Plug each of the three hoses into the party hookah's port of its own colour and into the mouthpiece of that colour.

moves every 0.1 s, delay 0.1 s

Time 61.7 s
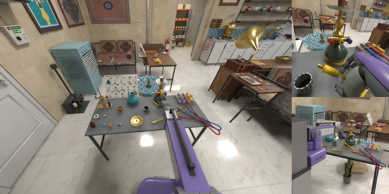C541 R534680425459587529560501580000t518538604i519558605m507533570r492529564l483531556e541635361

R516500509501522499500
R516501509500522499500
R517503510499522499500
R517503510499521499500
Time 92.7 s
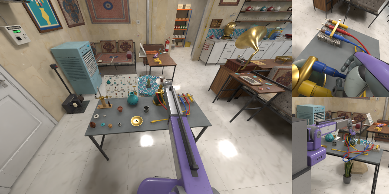C541 R557676450463589527592539497007t517530604i518566605m506536587r491531578l482532570e549621408

R507476483501495499500
R503480475501490497500
R498489468501484496500
R493496465501481496500
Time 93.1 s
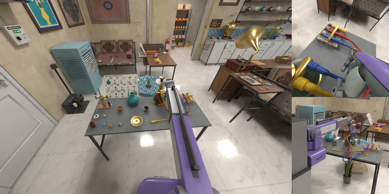C541 R558668442463590524593536509006t517530604i518566605m506536587r491531578l482532570e550615398

R491500463501480496500
R490500462501480496500
R490500463502480496500
R490500464502480497500
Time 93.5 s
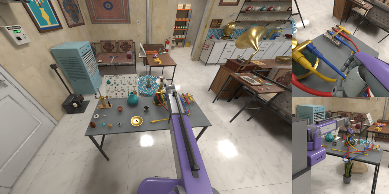C541 R554669427463592515589530535006t517530604i518566605m506536587r491531578l482532570e549616381

R490500463502480497500
R490500463503480497500
R490501463503479497500
R490502465503479497500
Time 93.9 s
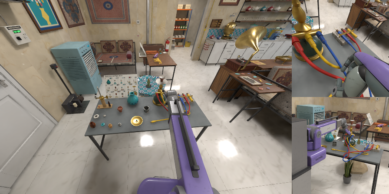C541 R550669412464593508577524559006t517530604i518566605m506536587r491531578l482532570e548618363

R490505469503480498500
R489509474504480498500
R489514481504480499500
R489518487504480499500
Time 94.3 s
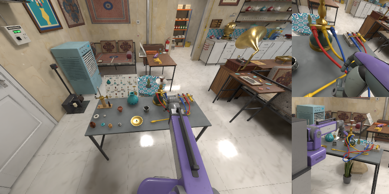C541 R546673402466594503558518580006t517530604i518566605m506536587r491531578l482532570e549622351

R488521494504480499500
R487525498504479499500
R487527501504480499500
R487528501504480500500
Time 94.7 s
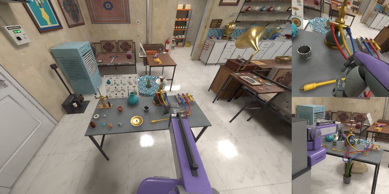C541 R540683400467594499533513593006t517530604i518566605m506536587r491531578l482532570e550630349

R487527501504480500500
R487527501505480501500
R487528501505479501500
R487528501504480501500
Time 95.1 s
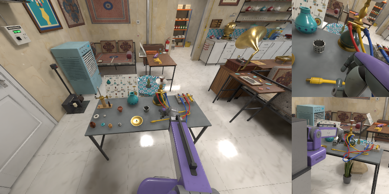C541 R535694401468595495506507600006t517530604i518566605m506536587r491531578l482532570e551641350

R488527502504480502500
R488526501504481502500
R490522501503484502500
R492516500502488502500
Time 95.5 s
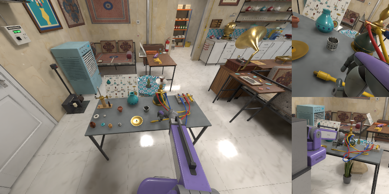C541 R530704401468594492481502598006t517530604i518566605m506536587r491531578l482532570e553651354

R496508500
R499502499501498501500
hold
hold
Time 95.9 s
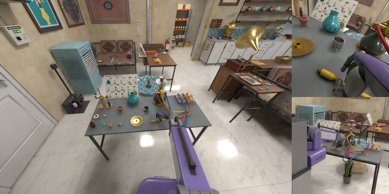C541 R529706401467594492475500597006t517530604i518566605m506536587r491531578l482532570e554653355

hold
R497509499500501498500
R495517499501502496500
R495520499501501496500
R498516499
